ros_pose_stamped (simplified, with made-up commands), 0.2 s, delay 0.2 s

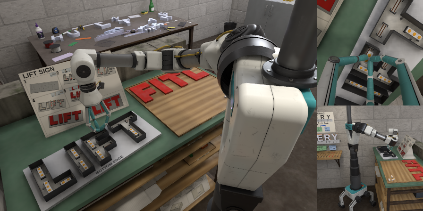R 540 -215 928, 0 1 -100, -84 55 0, 4, tips 0 -13 198, 4 4 197, -5 4 197. Base. Camera 98 352 1549, 23 -76 -60, -96 -27 -3
pose: {position: {x: 0.5400, y: -0.2147, z: 0.9275}, orientation: {x: -0.475, y: 0.880, z: 0.001, w: 0.003}}
gripper: {position: 0.0037}
thumb: {thumb_x: 0.0000, thumb_y: -0.0129, thumb_z: 0.1981}
index: {index_x: 0.0038, index_y: 0.0037, index_z: 0.1974}
middle: {middle_x: -0.0055, middle_y: 0.0037, middle_z: 0.1972}
base: {forward: 0.0000, left: 0.0000, turn_left: 0.000}

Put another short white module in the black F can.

pose: {position: {x: 0.5385, y: -0.2156, z: 0.9233}, orientation: {x: -0.479, y: 0.878, z: 0.005, w: -0.001}}
gripper: {position: 0.0000}
thumb: {thumb_x: 0.0000, thumb_y: -0.0077, thumb_z: 0.1970}
index: {index_x: -0.0025, index_y: -0.0012, index_z: 0.1945}
middle: {middle_x: -0.0009, middle_y: 0.0001, middle_z: 0.1955}
